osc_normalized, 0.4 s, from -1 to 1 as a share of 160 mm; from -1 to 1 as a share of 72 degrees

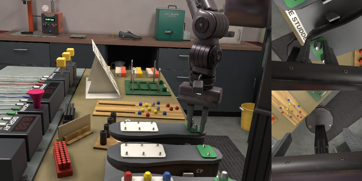R 376 23 589, 0 0 -100, 0 -100 0, 110. L 15 589 153, 0 0 -100, 98 18 0, 27. Base. Camera -238 1269 487, 54 -78 -32, -81 -58 5

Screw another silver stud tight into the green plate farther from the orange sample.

[0.001, 0.001, 0.000, 0.000, 0.000, 0.000, -1.00, 0.001, 0.002, -0.002, 0.000, 0.001, 0.487, 0.52, 0.000, 0.000, 0.000]
